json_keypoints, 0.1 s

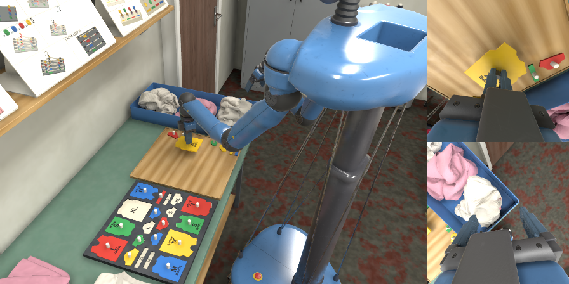R 517 -309 227, 41 -9 -91, -21 -98 0, 94. L 590 118 74, 0 0 -100, 89 -45 0, 11. Base. Camera -355 1058 1105, 51 -60 -62, -75 -66 2
{"right": {"points": [467.9, -298.2, 335.8, 529.3, -252.7, 227.1, 505.7, -364.3, 226.9]}, "left": {"points": [589.8, 117.9, 194.4, 604.0, 110.4, 74.4, 576.1, 124.7, 74.3]}, "base": [0.0, 0.0, 0.000]}

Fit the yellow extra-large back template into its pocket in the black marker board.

{"right": {"points": [467.5, -297.9, 336.0, 529.0, -252.5, 227.3, 505.3, -364.0, 227.2]}, "left": {"points": [575.4, 177.7, 194.1, 584.4, 173.2, 74.1, 566.5, 182.3, 74.1]}}
